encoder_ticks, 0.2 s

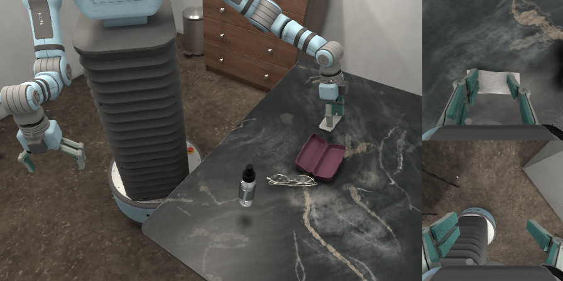R joints 34 0 81 0 -115 0, 454 -212 809, 0 0 -100, 0 -100 0, 120. L joints 19 54 46 43 -65 13, 340 656 762, 16 25 -95, 72 -69 -6, 55. Torso joints 323. Camera 1059 118 1449, -70 11 -71, 17 99 -1
2434,2048,2973,2048,738,2048,120,2266,2660,2569,2542,1306,2197,55,323

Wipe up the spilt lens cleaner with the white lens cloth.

2434,2047,2972,2047,738,2048,120,2188,2693,2645,2621,1255,2232,55,323
